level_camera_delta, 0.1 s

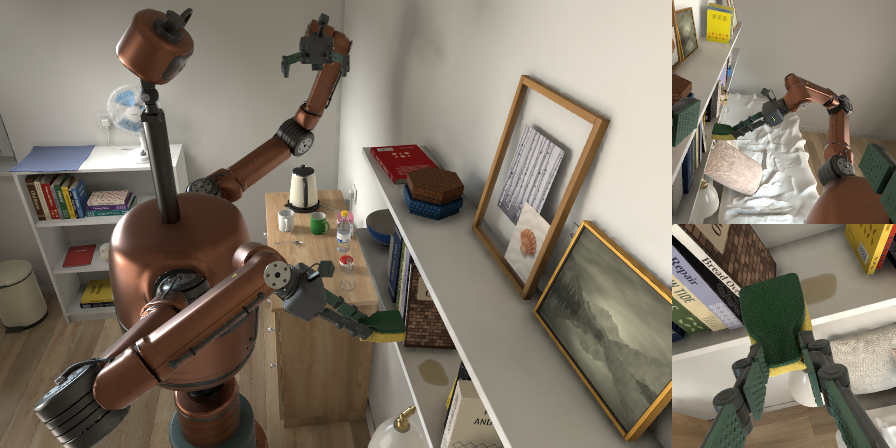R 72 698 724, 75 65 11, 15 0 -99, 30. L -44 321 1244, 0 16 -99, -100 5 1, 138. Camera 802, 2 53 85, 100 -3 0

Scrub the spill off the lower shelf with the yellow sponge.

R523519451500500504498 L500500499
